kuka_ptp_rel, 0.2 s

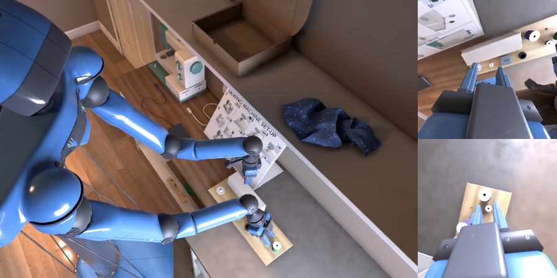R joints -16 30 58 -25 -70 57, 682 -139 866, 41 -30 -86, -59 -80 -1, 27. L joints -13 35 73 0 -109 13, 618 96 969, 0 0 -100, 0 -100 0, 44. Torso joints 737. Base. Camera 404 -574 2168, 5 59 -81, 100 -8 0

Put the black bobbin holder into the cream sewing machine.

R: PTP_REL {A1 0.20, A2 0.25, A3 -3.75, A4 0.05, A5 3.52, A6 -0.02}
L: PTP_REL {A1 -0.10, A2 -0.27, A3 0.69, A4 -0.05, A5 -0.33, A6 0.08}
